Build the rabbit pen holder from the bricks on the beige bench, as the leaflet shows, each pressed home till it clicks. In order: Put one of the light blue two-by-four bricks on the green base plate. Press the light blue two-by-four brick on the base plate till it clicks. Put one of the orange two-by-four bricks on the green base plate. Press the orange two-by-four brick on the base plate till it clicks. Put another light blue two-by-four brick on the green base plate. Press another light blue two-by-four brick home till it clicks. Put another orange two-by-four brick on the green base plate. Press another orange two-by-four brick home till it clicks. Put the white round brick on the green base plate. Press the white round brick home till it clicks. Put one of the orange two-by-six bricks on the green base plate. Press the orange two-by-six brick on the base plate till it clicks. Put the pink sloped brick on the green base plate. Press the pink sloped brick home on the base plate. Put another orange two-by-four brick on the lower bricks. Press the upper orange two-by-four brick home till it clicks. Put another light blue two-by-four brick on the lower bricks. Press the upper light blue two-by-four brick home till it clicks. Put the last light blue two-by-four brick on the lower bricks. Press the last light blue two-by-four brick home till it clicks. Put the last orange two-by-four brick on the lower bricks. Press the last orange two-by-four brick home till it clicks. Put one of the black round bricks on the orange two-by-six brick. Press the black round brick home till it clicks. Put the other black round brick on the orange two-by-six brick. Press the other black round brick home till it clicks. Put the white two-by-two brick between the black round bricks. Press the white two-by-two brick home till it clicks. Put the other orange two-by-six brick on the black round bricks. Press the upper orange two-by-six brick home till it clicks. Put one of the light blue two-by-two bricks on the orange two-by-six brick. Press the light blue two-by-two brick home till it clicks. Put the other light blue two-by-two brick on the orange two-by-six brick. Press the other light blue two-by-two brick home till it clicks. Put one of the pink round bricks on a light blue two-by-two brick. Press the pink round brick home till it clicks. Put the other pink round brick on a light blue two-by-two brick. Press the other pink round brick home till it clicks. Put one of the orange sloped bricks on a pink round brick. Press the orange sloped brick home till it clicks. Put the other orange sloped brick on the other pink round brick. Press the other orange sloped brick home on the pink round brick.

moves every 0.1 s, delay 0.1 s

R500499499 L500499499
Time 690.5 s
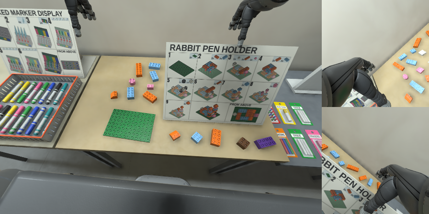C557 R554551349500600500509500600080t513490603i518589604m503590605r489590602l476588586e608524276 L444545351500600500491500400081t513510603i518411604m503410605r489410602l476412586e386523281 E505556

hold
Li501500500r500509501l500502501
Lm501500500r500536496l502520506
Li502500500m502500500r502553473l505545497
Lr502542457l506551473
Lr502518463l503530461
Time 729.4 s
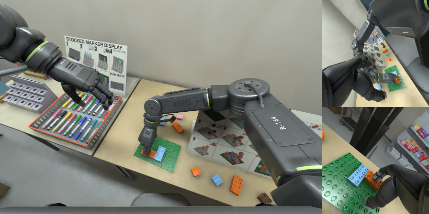C552 R487642307503600508461508408050t513507605i520571605m506570604r492534555l482533550e559568310 L455564303500600500400500508051t512493604i520429605m505429605r492466556l482467550e375541266 E500552

R501516499m499502501
R501517500m499502502
R501515501m499503503
Ri500503501m499504503
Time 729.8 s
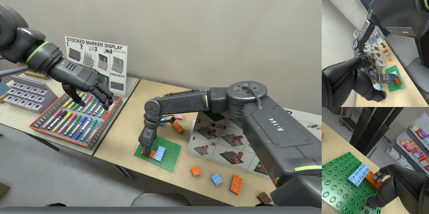C552 R487643308502600506461506408048t513507605i520569605m505569603r492534555l482533550e558570310 L455564303500600500400500508051t512493604i520429605m505429605r492466556l482467550e375541267 E500552

Ri500504501m499505503
Ri500505501m499506503
hold
Ri500506502m499507504
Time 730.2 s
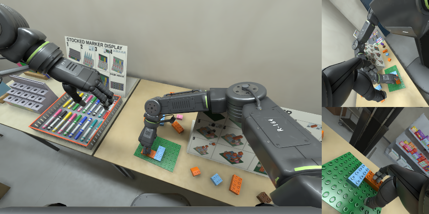C552 R487643308501600505461505408049t513507605i520569605m505569604r492534556l482533550e558571310 L455564304500600500400500508051t512493604i520429605m505429605r492466556l482467550e375541267 E500552

R501511500
R502507501i500506501m499508504
R502503501
R501500500i500506500
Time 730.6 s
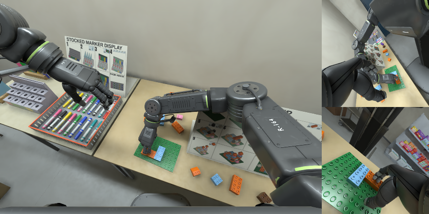C552 R487643308502600505461505408050t513507605i520571606m505570605r492534556l482533550e558570310 L455564304500600500400500508051t512493604i520429605m505429605r492466556l482467550e375541267 E500552

R501497499m499507502 L504505503
R501495499e499491502 L512516509
R501491499 L520530517
R501485499i500498500m500502500 L527540524
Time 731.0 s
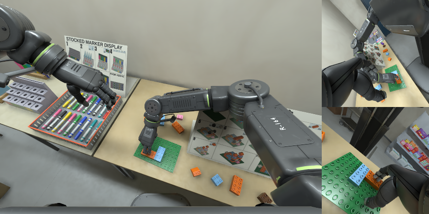C552 R488642308503600507461508408055t513507605i520575606m504575608r492534556l482533550e559569310 L457567305500600499400500508051t512493604i520429605m505429605r492466556l482467550e376541267 E500552

R502476500501502500500i500496500m501497499 L531546528501501500500
R505466501500506500500i500496499m501495498 L532549530
R512457503499511500500m501496498e523474500 L533551530e524513536
R521450506499516500500e535470497 L532551530
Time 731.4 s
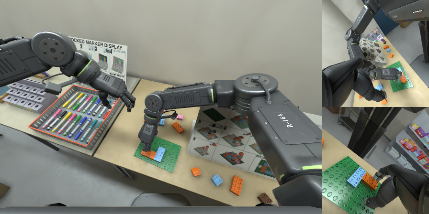C552 R488634308503600508458509410052t513507605i520571605m505573606r492534556l482533550e561564310 L466582314500600499400500509051t512493604i520429605m505429605r492466556l482467550e381544278 E500552

R531448509498520501500e546468492 L532551530
R539450512498522501500m500499500 L533551530501501500500
R545452514498524501500 L533551530
R548455515498526501500 L533551530
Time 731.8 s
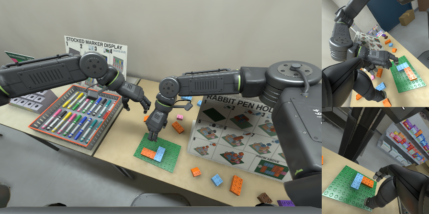C552 R498617311504600506439507421051t513507605i520571605m506571605r492534556l482533550e574554308 L477598324500600499400500510051t512493604i520429605m505429605r492466556l482467550e390549289 E500552

R550457516498527501500 L532551530e538523529
R550458516498527501500 L532551531
R550459516498527501500e548481465 L532551530502501500500
R550459516498527502500e544483463 L531552530
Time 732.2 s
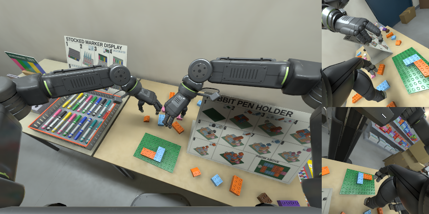C552 R514603317504600503418505443051t513507605i520571605m506571605r492534556l482533550e593547299 L487615335500600498401500510051t512493604i520429605m505429605r492466556l482467550e402557299 E500552

R550459516499527502500 L529552528
R550458516499527501500 L525552525
R550458516499526501500 L520547518
R549458516499525501500 L512538511
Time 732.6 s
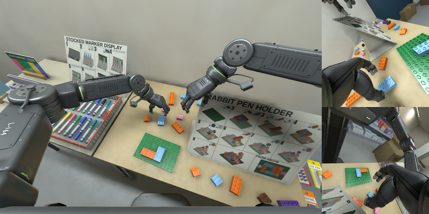C552 R530589322502600501404502471051t513507605i520571605m506571605r492534556l482533550e607542286 L496632344499600499401499512051t512493604i520429605m505429605r492466556l482467550e416567305 E500552

R548459515499523501500 L505526505
R546461515500522501500e516492473 L501515501
R540466513500518501500
R531473510500513500500
